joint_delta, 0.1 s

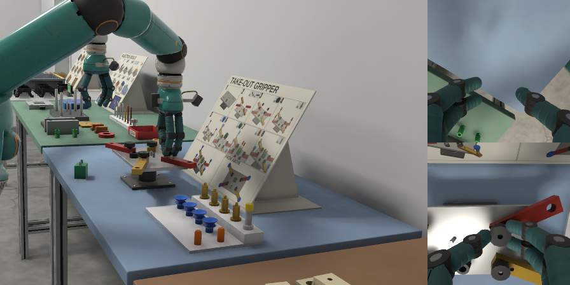R joints 153 55 -117 94 126 -72 135, 525 -109 950, 0 0 -100, 17 -99 0, 16, tips 0 -17 145, 12 16 146, -12 16 146. L joints 134 104 -81 121 -64 101 -94, 392 335 1005, 0 0 -100, -78 -63 0, 41, tips 0 30 145, 12 -29 146, -12 -29 146. Torso joints 366. Base. Camera 250 -1367 1217, 29 94 -19, 96 -29 5

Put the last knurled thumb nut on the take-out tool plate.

R512495481497514509649486t500505498i500496499m500496499 L500499500500500500500499t500500500i500500500m500501500 B500500500
